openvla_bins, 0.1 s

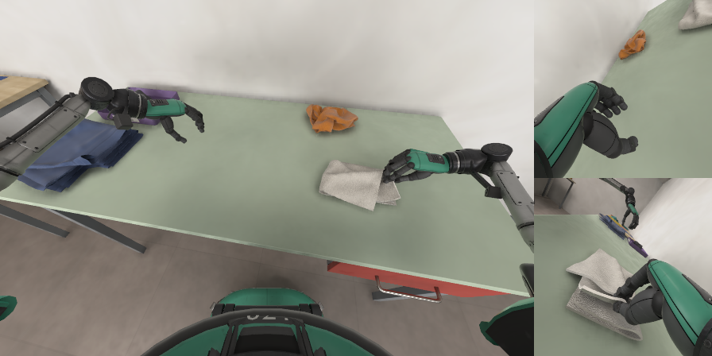R 382 3 559, -49 44 75, -85 -45 -29, 0, tips 15 37 124, 22 50 126, 8 50 125, -12 47 122, -27 49 109. L -235 -138 555, 21 47 86, -79 59 -14, 47, tips 15 -16 124, 21 -78 126, 4 -78 125, -12 -79 121, -28 -80 109. Base. Head 0 46. Camera 1288, 0 -60 -80

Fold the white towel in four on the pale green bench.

129 127 127 128 128 128 0 126 117 136 130 138 134 128 134 130 127 134 129 127 133 129 128 128 128 128 128 128 124 128 128 128 128 128 128 128 128 128 128 128 128 128 128 128 128 128 128 128 128
